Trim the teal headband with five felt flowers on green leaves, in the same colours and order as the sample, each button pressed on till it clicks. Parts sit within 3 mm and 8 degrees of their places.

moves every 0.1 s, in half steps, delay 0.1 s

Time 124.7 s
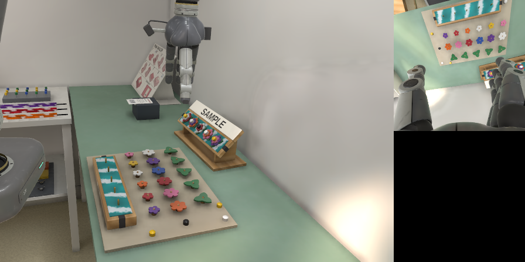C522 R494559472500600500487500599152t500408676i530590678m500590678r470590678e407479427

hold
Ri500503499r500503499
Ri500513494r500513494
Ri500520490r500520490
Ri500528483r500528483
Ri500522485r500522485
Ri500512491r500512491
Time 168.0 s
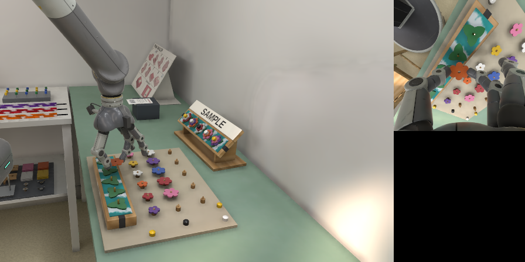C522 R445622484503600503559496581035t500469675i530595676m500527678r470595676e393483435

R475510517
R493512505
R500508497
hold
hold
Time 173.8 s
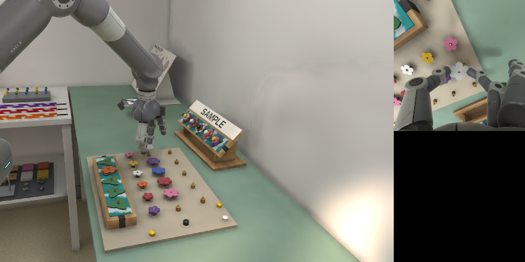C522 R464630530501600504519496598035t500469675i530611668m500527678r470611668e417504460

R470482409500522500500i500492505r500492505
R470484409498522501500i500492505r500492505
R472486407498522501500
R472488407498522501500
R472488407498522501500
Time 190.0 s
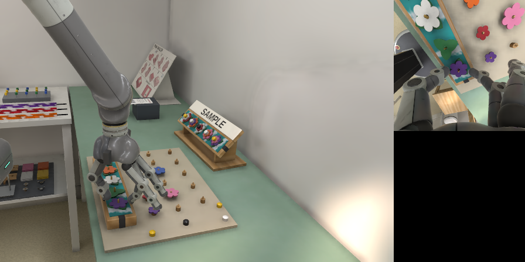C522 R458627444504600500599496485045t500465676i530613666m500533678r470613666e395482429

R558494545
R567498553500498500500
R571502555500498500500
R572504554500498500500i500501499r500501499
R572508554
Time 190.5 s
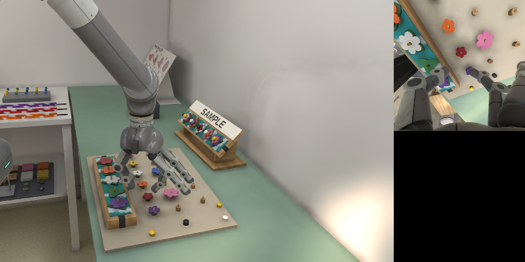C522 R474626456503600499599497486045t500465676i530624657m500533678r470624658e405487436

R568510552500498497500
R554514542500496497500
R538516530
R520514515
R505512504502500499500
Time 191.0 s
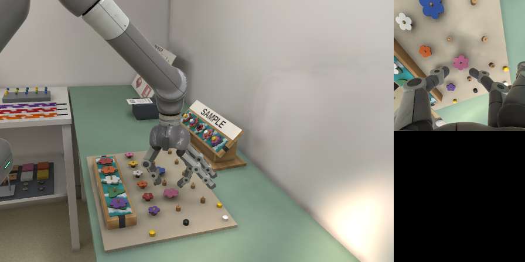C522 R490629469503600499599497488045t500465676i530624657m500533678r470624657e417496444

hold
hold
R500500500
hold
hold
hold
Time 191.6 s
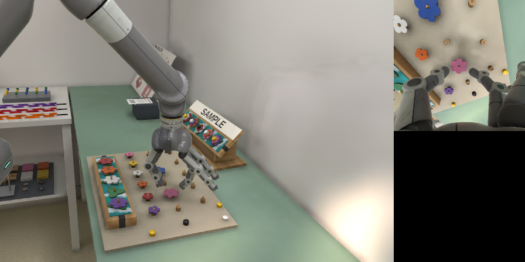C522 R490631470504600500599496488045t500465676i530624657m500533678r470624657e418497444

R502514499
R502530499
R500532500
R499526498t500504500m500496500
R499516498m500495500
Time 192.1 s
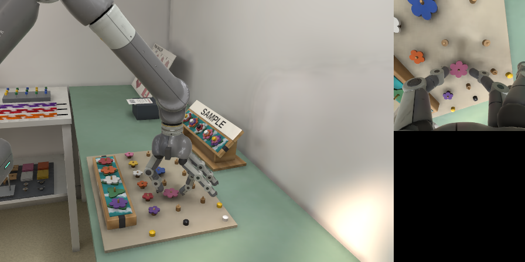C522 R491636470503600499599497488045t500465676i530624657m500533678r470624657e420499446

R500510500t500504500
R500504500t500504500m500495500
Rt500501500m500498500
Rt500503499i500498502m500494498r500497502
Rt500506499i500494505m500490497r500493506
R500498500t500507498i500493506m500488496r500492506
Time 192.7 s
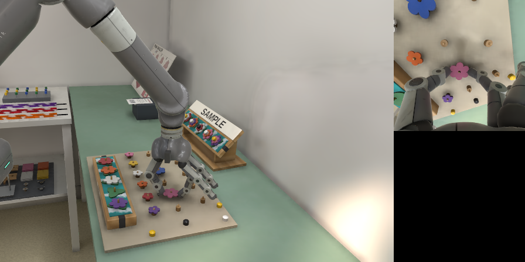C522 R491638469504600500599496488037t500468676i530624657m500529678r470624657e421500446

R500482500t500508498i500492506r500492506
R496464498i500492506r500492506
R478456493i500492506m500489497r500492505
R458458488500502500500i500492505r500492505
R437464483i500492505r500492505
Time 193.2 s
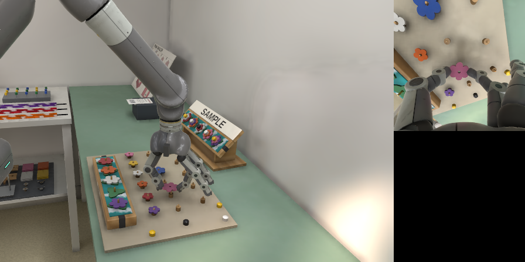C522 R489632469504600500599496488035t500469676i530613666m500528677r470612667e417496444

R421472478500502500500i500492505r500492504
R414476475i500492505r500493504
R414480475500502503500i500492504r500493504
R414484475500502503500i500492504
R416488474498502501500i500494503r500495503
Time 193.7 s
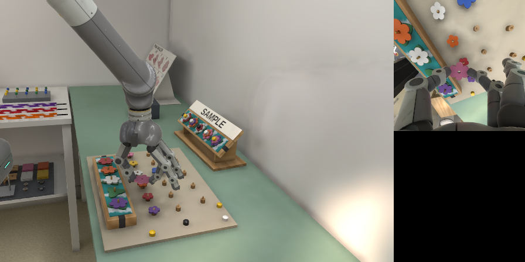C522 R468624463504600500599496486035t500469676i530601673m500528677r470601673e400485436

R429494479498502501500
R449502487
R475510493
R493512497
R500508500
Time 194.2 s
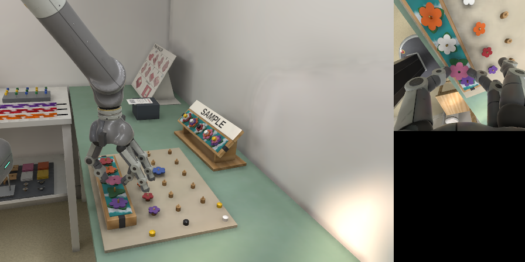C522 R451623458504600500599496485035t500469676i530595676m500528677r470596676e389480431

hold
hold
hold
hold
R501512502
R501524502500502500500
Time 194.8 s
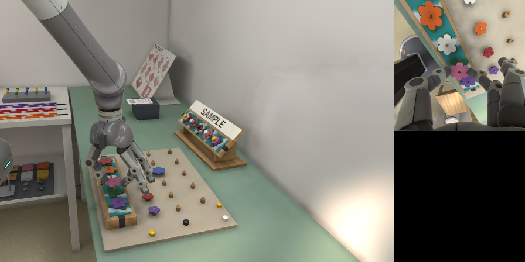C522 R451624458504600499599496485035t500469676i530595676m500528677r470596676e390481431

R501524502
R500516500t500506498m500492498r500499500
R500510500t500502500m500497500
R500506500t500499500m500501500r500501500
Rt500497500m500502500r500501500
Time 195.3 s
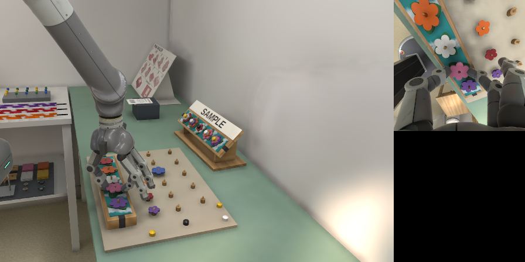C522 R452629458504600499599496484036t500469676i530595676m500528678r470595676e394482434

Rt500496500m500503500
Rt500497500
Ri500507497m500502500r500506497
R500498500t500503500i500530481m500498500r500529481
R501490502500502500500i500527482m500495499r500526483
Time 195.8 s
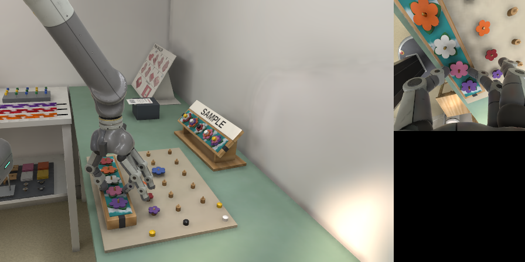C522 R452630458504600499599496484043t500465676i530596676m500531678r470597675e394482434

R503480505500506500500i500520485m500498500r500520485
R515480518500514500500i500507494m500497500r500506495
R530486535500522500500t500505499i500498502m500493499r500498502
R539496548500528500500t500501500i500501499m500501500r500501499
R543500558500532500500
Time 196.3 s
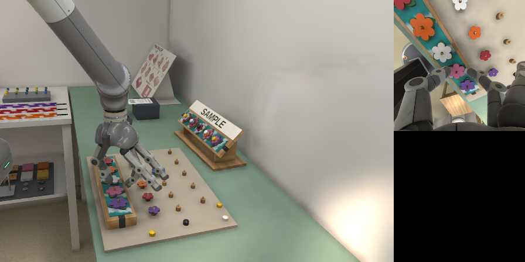C522 R455626462504600499596496474034t500469676i530623658m500527678r470624658e393483435

R545504561500536500500m500504501e528526551
R545508557500534500500r500504496e527528552
R535512546502528499500
R525514532502522499500
R513516515
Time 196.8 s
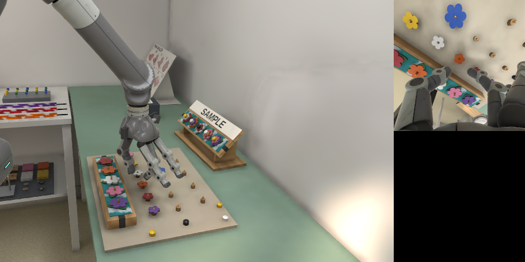C522 R466627477503600498584497446036t500470676i530624657m500529678r470622660e401489448

R503514505
R500508500
hold
R500500500500500500500
hold
hold
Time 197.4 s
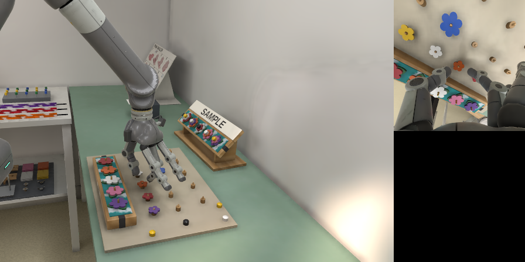C522 R468630479503600498581497442036t500470676i530624657m500529678r470622660e403491450

R499516498
R500530497
R502532499
R500526500t500504500m500496500r500503497
R499516498m500495500
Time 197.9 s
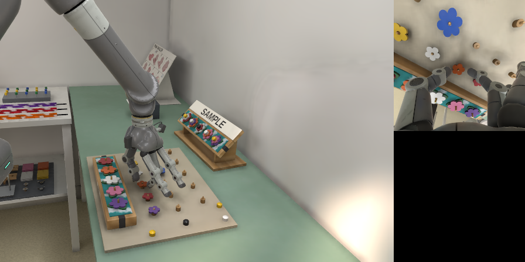C522 R468636479502600498581497442036t500470676i530624657m500529678r470622660e406493452

R499510498t500504500m500495500
Rt500504500m500495500
Rt500501500m500499500
Rt500502499i500499501m500495498r500503497
Rt500505499i500495504m500491497r500500499
R500496500t500507498i500493506m500488496r500496504
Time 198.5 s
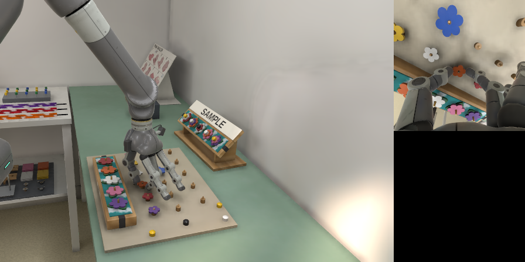C522 R468638479503600498581497442028t500473676i530624657m500524678r470621661e407494453

R500480500i500492506r500493505
R499462498500498500500t500508498i500492506m500489497r500493505
R492456489500490500500i500492506r500492505
R482460478500480500500i500492505r500492505
R473468465500472500500i500492505m500488496r500492505
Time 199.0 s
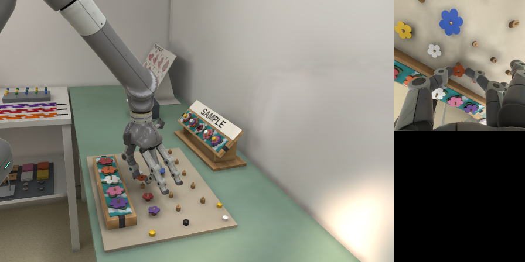C522 R467631478503600498583496444025t500474676i530613666m500523678r470611668e403491450

R467474457500466500500t500507498i500492505r500492505
R465478454500464500500i500492505r500493504
R464480452498466501500i500492505
R464482452498466501500i500491504
R465486454498466501500
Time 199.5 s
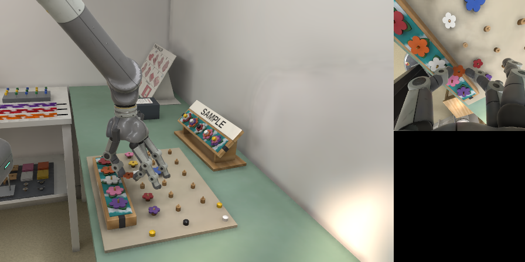C522 R459624467504600499596496472025t500475676i530601673m500523678r470600674e394483437

R470494460498472501500i500496502r500498501
R478502472500480503500
R490510485500490503500
R499512496
R503508500
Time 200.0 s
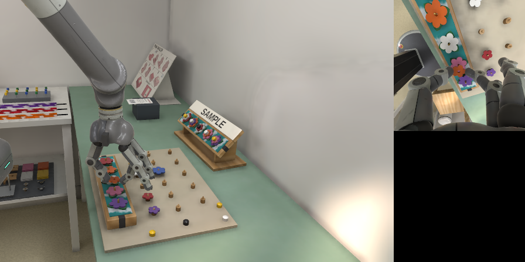C522 R452623458503600500600497495025t500475676i530595676m500523678r470598675e389481431

R500504500
hold
hold
hold
R500510500500502500500
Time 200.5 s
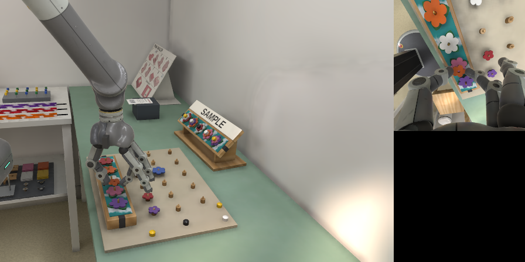C522 R452624458503600500600497495025t500475676i530595676m500523678r470598675e390481431

R500520500500506500500
R501520502
R501512502t500505498m500491497r500499500
R498508501t500502499m500497499
Rt500499500m500501500r500501500
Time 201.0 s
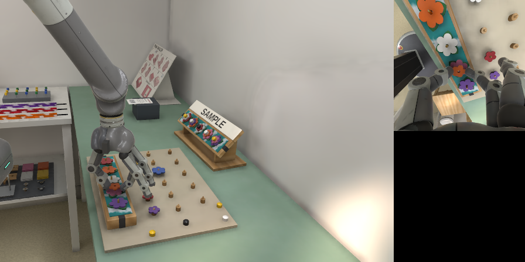C522 R452628458503600499600497492025t500474676i530595676m500523678r470597676e393482433

R500502500t500498500m500502500r500501500
Rt500497500m500503500
Rt500496500m500503500
Ri500502499m500503500r500501499
Ri500515492r500513492
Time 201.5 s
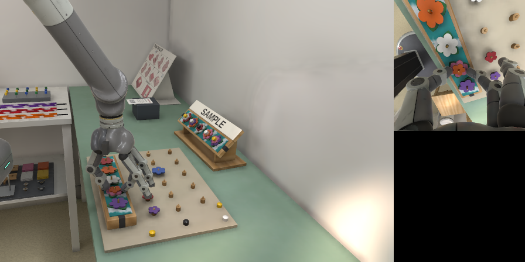C522 R452629458503600500600497492033t500471676i530595676m500527678r470598675e393482434

Ri500520488r500520487
R500498500i500520487m500501500r500520487
R500488500i500516489r500514489
R505478497500504500500i500511492r500508493
R522476489500512500500i500507495r500505496
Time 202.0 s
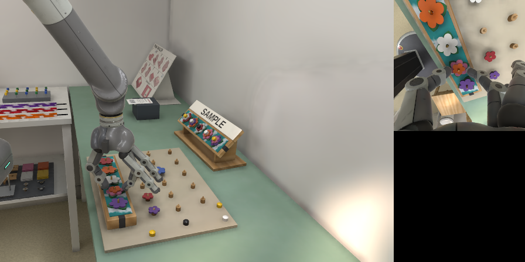C522 R452627458503600500600497492036t500469676i530620661m500529678r470620661e392482433

R545480483500518500500
R566490476500524500500i500501499
R579502469500528500500i500502498
R582512467500528500500
R580518468499528498500
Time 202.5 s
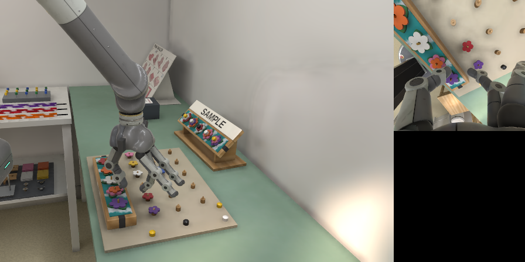C522 R468624452503600499596497471036t500469676i530623659m500529678r470624657e398484434

R563522475499522498500
R542522483502516499500r500500499
R520518491500510497500
R506512498r500501499
R498508501
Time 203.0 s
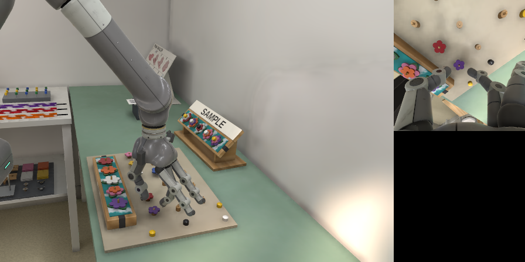C522 R480630447503600498590497456036t500469676i530623659m500529678r470624657e410490437

hold
R500500500
hold
hold
hold
R499516498
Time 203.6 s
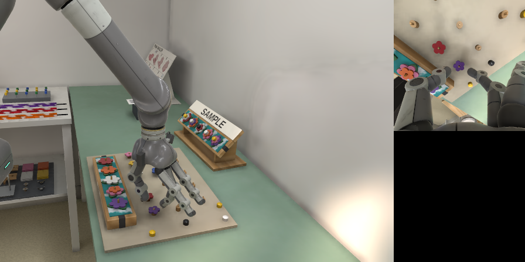C522 R480630447504600498590496456036t500469676i530623659m500529678r470625657e410490437

R499530498
R500532500
R500526500t500504500i500502498m500496500
R500516500m500495500
R500510500t500505500m500495500
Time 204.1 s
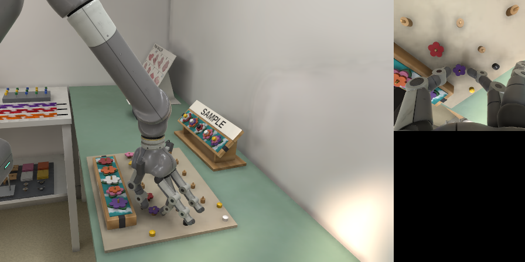C522 R480637447503600498590496456033t500471676i530623659m500527678r470625657e414493439

Rt500504500m500495500
Rt500504500m500495500
Rt500501500i500502498m500496499r500499501
Rt500504499i500499500m500491497r500494505
R500498500t500507497i500495504m500488495r500493506
R500480500i500493506r500493506
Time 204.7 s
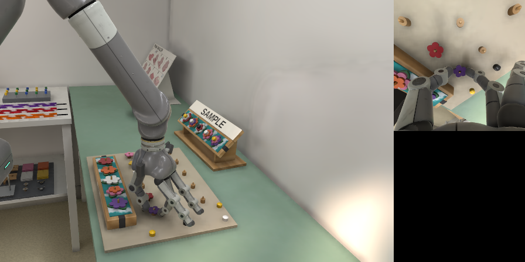C522 R480638447504600498590496456026t500474676i530621661m500523678r470624658e415493439

R497462502t500509497i500494505m500488496r500492506
R479458519500496500500i500495503r500492506
R462462539500494500500t500508498i500495503r500492506
R446470555498492501500r500492505
R434476566500490503500i500502499r500492505
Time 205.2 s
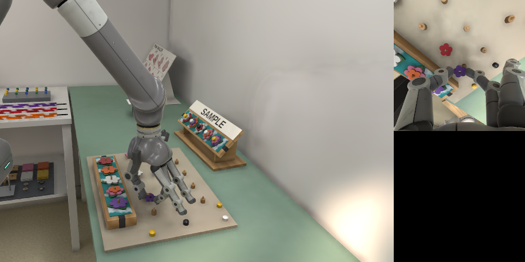C522 R476629451504600499591496458025t500474675i530607671m500523678r470612667e407489438

R431482568501490502500r500493504
R430484571500490500500r500493504
R430484571500490500500
R430486571501490502500i500501499r500495502
R429488569500490503500
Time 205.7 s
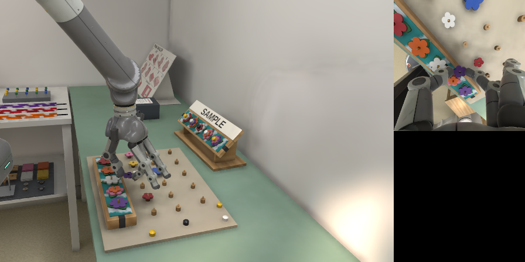C522 R457624470504600499594496467025t500474676i530607671m500523678r470601674e393484439

R432492567498490501500r500497501
R443498557500492500500r500496502
R458504542501494502500
R479508519
R495512506
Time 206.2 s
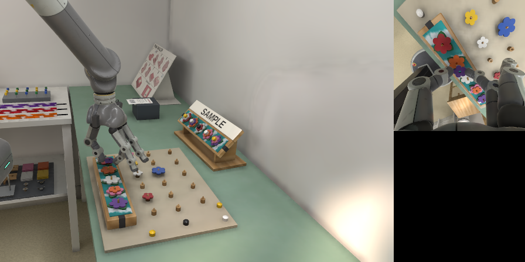C522 R441623486504600499597496475025t500474676i530603673m500523678r470595676e387482441

hold
hold
R500500500
hold
hold
hold
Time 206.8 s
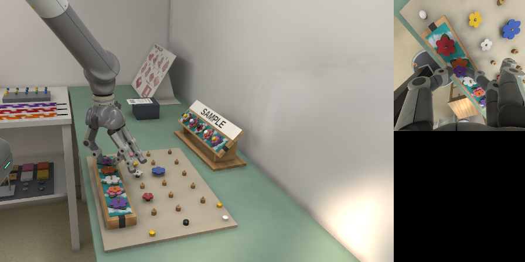C522 R440624487503600499597497475025t500474676i530603673m500523678r470594677e387483442

R502512499500498500500
R502524499500496500500
R502522499500496500500
R500512500t500506498i500504498m500491497
R500506500t500502499i500501499m500497499
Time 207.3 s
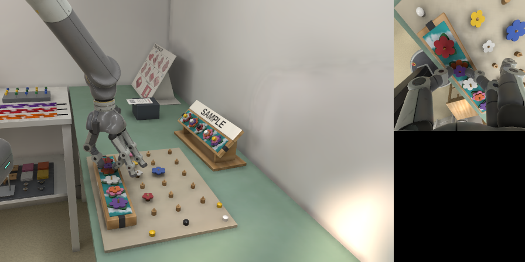C522 R440628487503600499597497477025t500474676i530603673m500523678r470594677e390484444

R500504500t500499500i500499500m500501500
Rt500498500i500499501m500502500
Rt500497500m500504500
Rt500497500m500504500
Rt500497500i500502499m500505501r500504498
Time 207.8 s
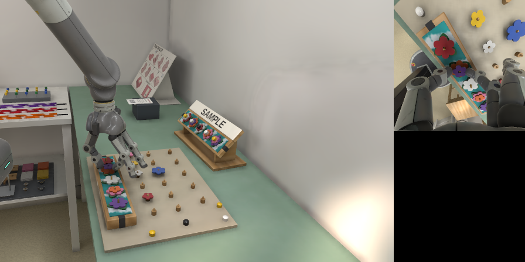C522 R440629487503600499597496477030t500471676i530604673m500525677r470594677e390484445

Ri500508495r500513493
Ri500514490r500519490
Ri500510492r500519488
R503490500i500506495r500515489
R507480503500502500500i500505496r500506495
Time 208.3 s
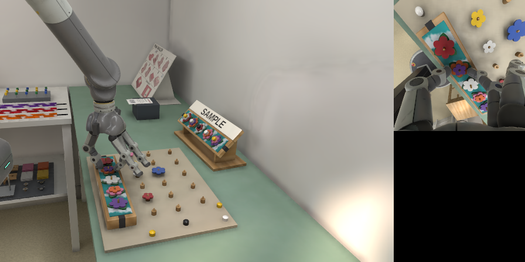C522 R440629487503600499597497477036t500469676i530614666m500529678r470614666e390484445

R528480512500508500500i500507494r500506495
R552488522500512500500i500507495
R572500530500514500500i500505496r500506495
R579508532500516500500i500505496r500504496
R566516527500514500500i500506494r500505496
